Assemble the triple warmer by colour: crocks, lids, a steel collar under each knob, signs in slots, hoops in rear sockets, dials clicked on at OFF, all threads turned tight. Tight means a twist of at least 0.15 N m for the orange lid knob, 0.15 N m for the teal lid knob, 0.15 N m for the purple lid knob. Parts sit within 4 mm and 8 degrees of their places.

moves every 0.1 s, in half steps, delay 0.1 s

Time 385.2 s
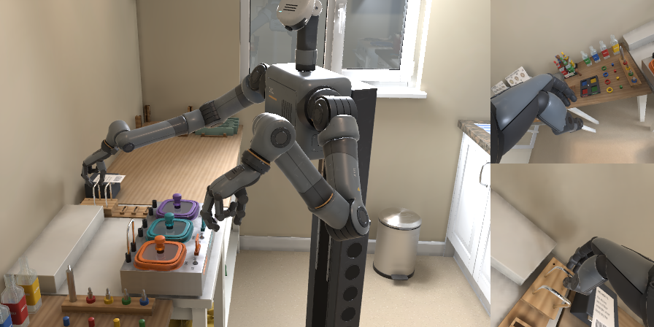C521 R360691698498600499400498497018t517529624i525564625m506564625r487540566e472632725 L492629502501600501593499536036t517480624i526427624m506427624r487460567e566647538

R500500500t500504500i500498500m500496500
Rt500506500i500495500m500494500
Rt500506500m500494499
Rt500506500i500495500m500494499
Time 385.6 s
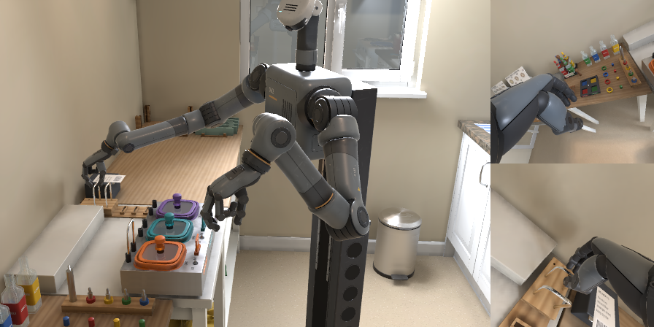C521 R360691698498600499400498497011t517533624i525561625m506560625r487540566e472632725 L492629502501600501593499536036t517480624i526427624m506427624r487460567e566647538

Rt500505500i500495500m500494500
Rt500505500i500495500m500495500
Rt500500499m500500499
Rt500506498i500498499m500499499
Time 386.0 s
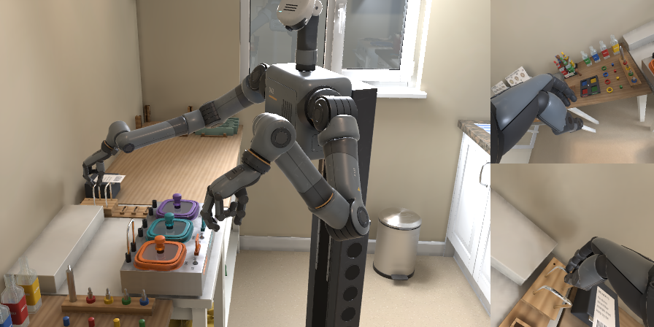C521 R360691698498600499400498497003t517536625i524557625m506555625r487540566e472632725 L492629502501600501593499536036t517480624i526427624m506427624r487460567e566647538

Rt501510496i500497498m500497498r500500497
hold
Rr500500497
Rt501508498i500496499m500496498r500500497
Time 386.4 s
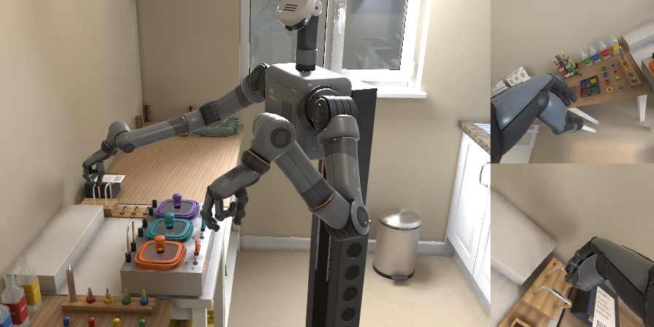C521 R360691698498600499400498497002t517538623i524557625m506556625r487540564e472632725 L492629502501600501593499536036t517480624i526427624m506427624r487460567e566647538

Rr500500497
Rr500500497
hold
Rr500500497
